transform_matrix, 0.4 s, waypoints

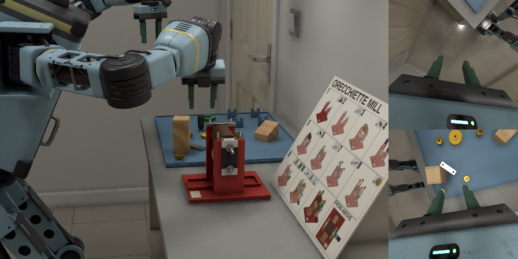R 485 -196 163, 2 34 -94, 100 -5 0, 45. L 384 401 255, 0 0 -100, -89 -45 -1, 47. Base. Camera 279 -1715 543, 12 95 -28, 99 -12 -1
right matrix: 0.046 0.999 0.021 0.485 0.938 -0.050 0.344 -0.196 0.345 0.004 -0.939 0.163; gripper: 0.045
left matrix: 0.447 -0.894 0.004 0.384 -0.894 -0.447 0.005 0.401 -0.002 -0.006 -1.000 0.255; gripper: 0.047
base: 0.000 0.000 0.000

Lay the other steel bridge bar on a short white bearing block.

right matrix: -0.391 0.920 -0.037 0.488 0.891 0.388 0.237 -0.177 0.232 0.060 -0.971 0.152; gripper: 0.087
